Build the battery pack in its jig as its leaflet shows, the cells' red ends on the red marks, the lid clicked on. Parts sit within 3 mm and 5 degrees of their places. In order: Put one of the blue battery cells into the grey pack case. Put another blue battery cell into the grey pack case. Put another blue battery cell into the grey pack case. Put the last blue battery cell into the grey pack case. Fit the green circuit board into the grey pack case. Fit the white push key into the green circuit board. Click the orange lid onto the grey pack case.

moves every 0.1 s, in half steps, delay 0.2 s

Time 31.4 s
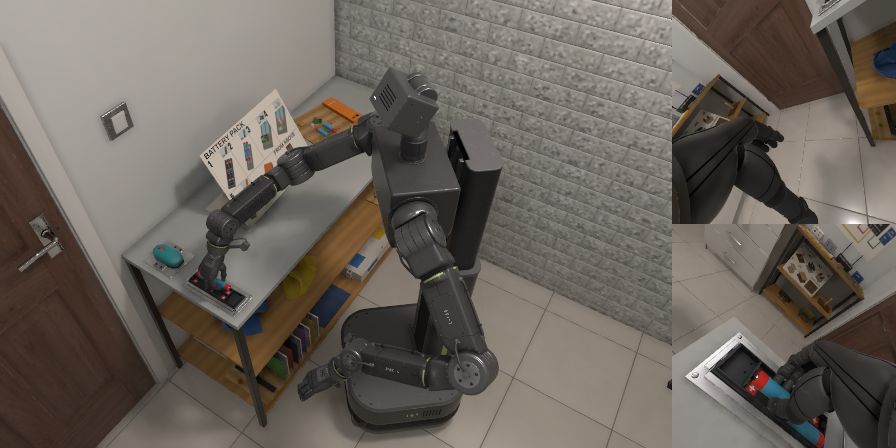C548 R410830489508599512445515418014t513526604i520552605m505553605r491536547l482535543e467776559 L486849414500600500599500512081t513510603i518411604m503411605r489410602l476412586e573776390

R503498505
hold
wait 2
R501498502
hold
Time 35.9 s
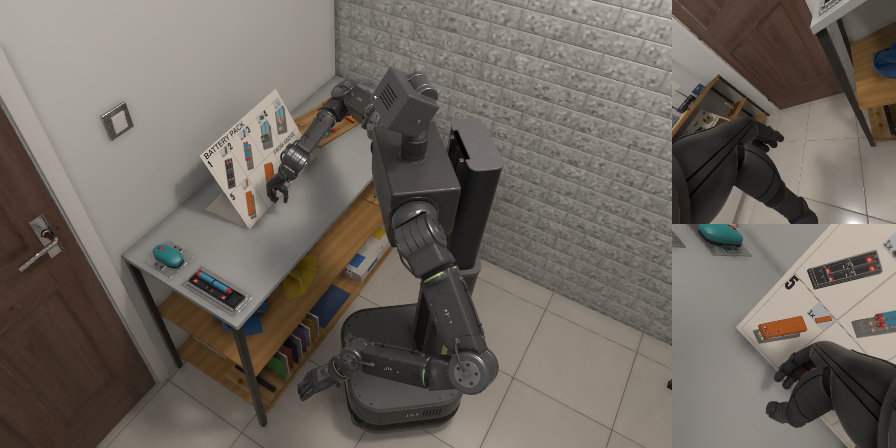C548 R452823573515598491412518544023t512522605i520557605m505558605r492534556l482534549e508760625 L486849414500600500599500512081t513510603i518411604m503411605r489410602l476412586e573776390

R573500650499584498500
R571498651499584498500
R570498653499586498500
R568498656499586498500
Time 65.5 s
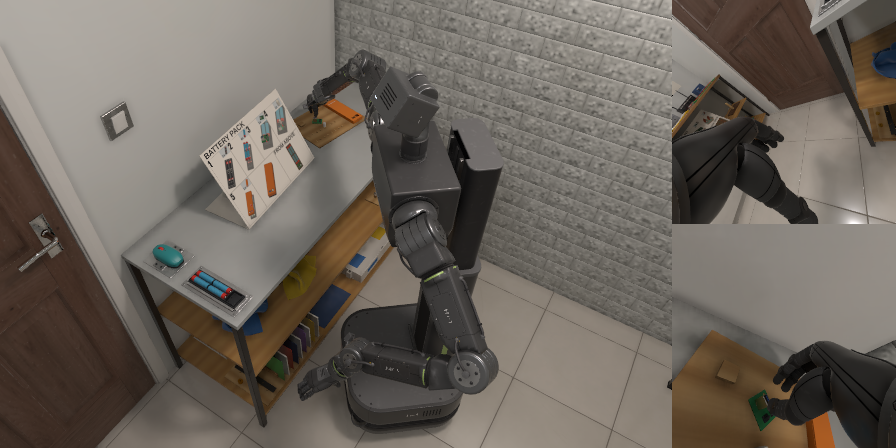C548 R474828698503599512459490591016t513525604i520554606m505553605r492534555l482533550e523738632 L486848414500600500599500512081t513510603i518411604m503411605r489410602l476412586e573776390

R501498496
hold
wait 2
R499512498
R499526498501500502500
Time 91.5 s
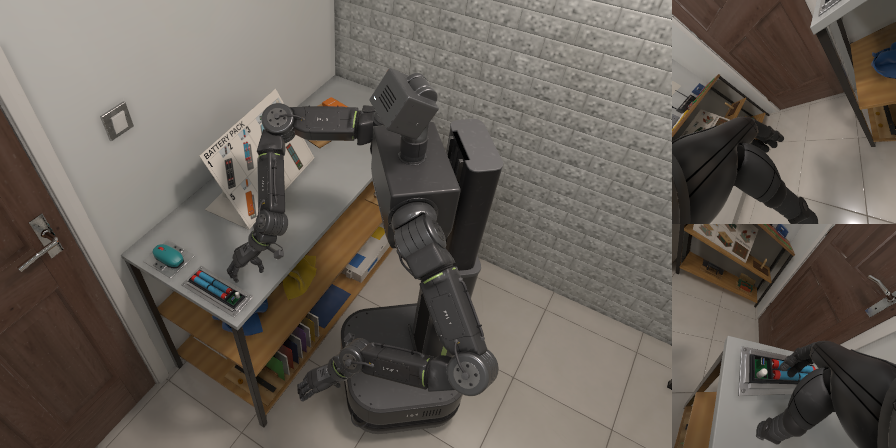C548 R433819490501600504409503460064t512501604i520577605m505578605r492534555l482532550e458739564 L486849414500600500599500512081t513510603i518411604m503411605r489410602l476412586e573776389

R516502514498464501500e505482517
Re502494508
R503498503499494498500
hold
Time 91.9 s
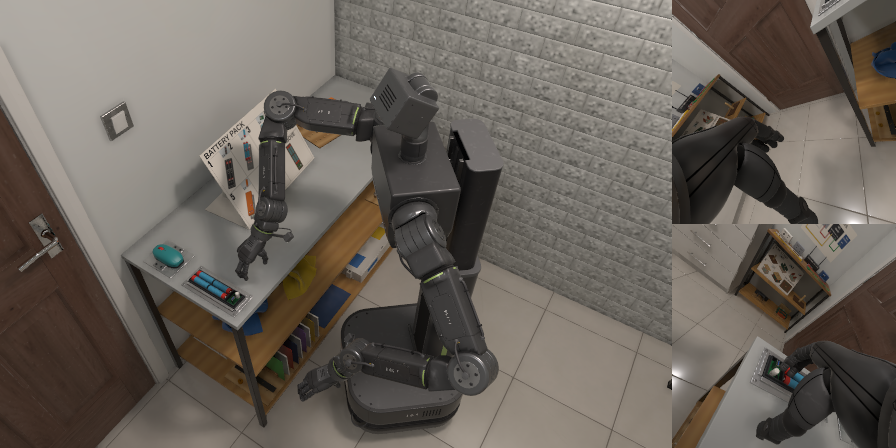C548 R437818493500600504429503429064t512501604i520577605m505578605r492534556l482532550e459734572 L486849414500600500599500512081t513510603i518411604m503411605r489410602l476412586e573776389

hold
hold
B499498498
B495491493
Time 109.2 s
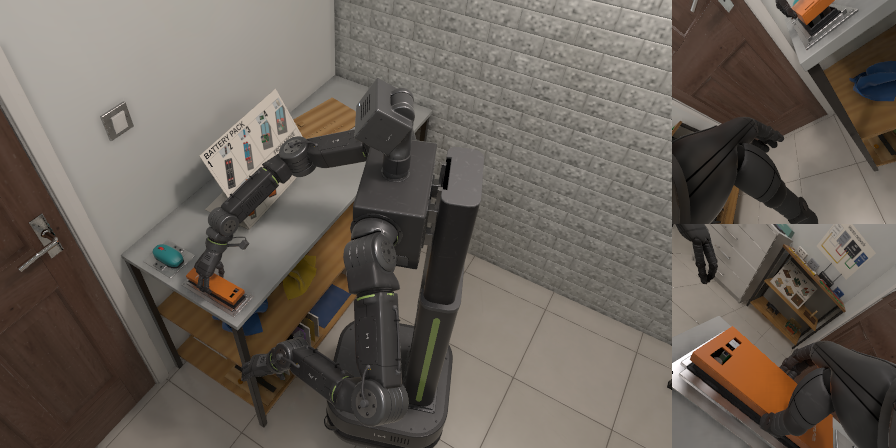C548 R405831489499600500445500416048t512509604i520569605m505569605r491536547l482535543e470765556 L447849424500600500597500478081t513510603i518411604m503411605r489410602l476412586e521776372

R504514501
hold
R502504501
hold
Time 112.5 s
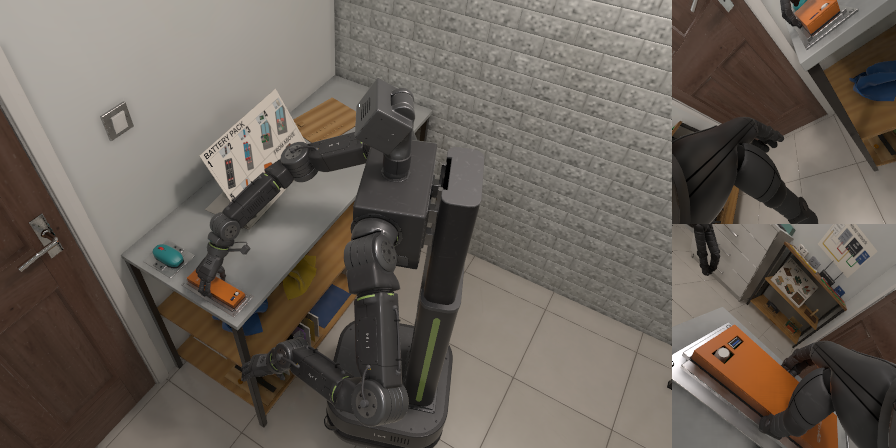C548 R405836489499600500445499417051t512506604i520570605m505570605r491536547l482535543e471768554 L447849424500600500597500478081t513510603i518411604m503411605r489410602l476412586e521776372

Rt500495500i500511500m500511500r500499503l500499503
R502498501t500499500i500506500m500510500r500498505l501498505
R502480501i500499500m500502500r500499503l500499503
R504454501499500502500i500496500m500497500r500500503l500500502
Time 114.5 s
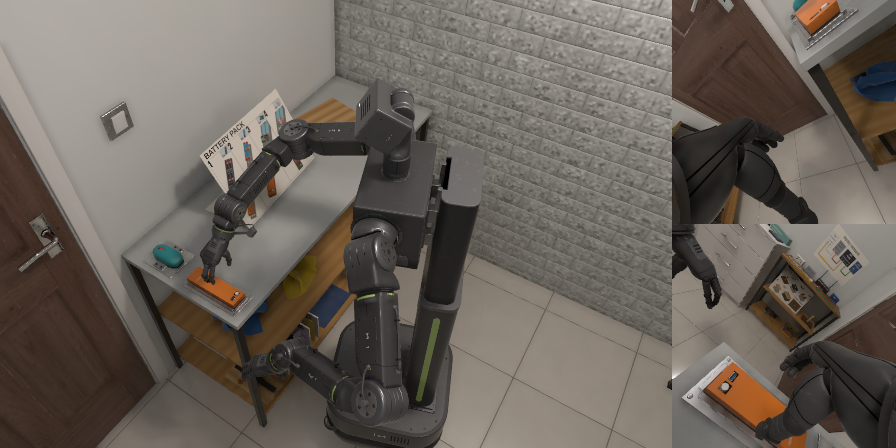C548 R412815488498600500445499417064t513501605i520577605m505577605r492534555l482532550e470756565 L447849424500600500597500478081t513510603i518411604m503411605r489410602l476412586e521776372

hold
hold
hold
hold
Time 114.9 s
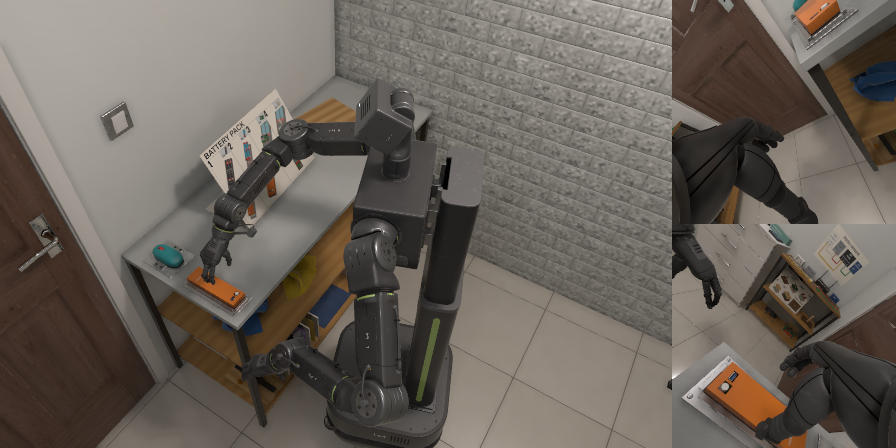C548 R412815488498600500445499417064t513501605i520577605m505577605r492534555l482532550e470756565 L447849424500600500597500478081t513510603i518411604m503411605r489410602l476412586e521776372

done
